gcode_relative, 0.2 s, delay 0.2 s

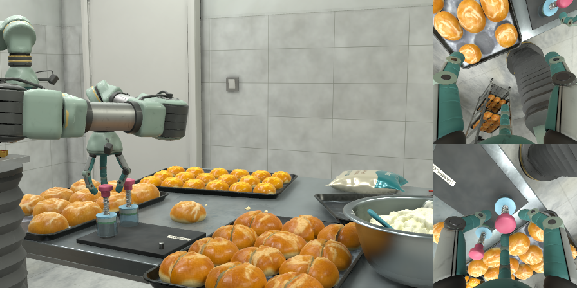R 493 -133 150, 0 0 -100, -17 99 0, 55, tips 0 -35 147, 31 18 147, -31 18 147. L 443 91 320, 0 0 -100, 0 -100 0, 142, tips 0 82 147, 71 -41 147, -71 -41 147. Camera -732 -966 456, 91 38 -13, 39 -92 -1

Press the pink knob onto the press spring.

T1 G91 G1 X-16.1 Y4.4 Z28.9 A0.0 B0.0 C0.0 S55.2
